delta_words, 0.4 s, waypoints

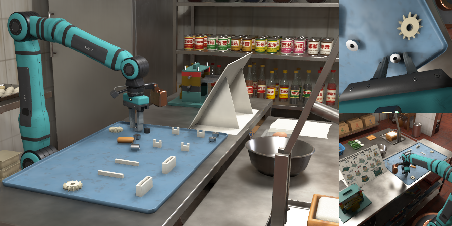R -127 472 1658, 0 100 0, -61 0 79, 41. Base. Camera 495, 0 25 97, 100 0 0

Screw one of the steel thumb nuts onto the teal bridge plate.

R down 3 tipaway 0 close 40 B500500500
